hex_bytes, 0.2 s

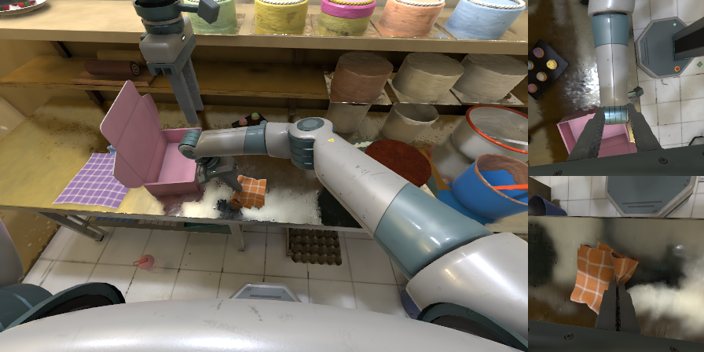R -101 647 402, 41 91 -2, -91 41 10, 3. L -165 289 394, 0 100 0, -5 0 -100, 40. Base. Head 3 54. Camera 671, 0 81 58, 100 0 0

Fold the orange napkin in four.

7FF80E7FA73C8177FADC9800800800800800800AF6800800800800800
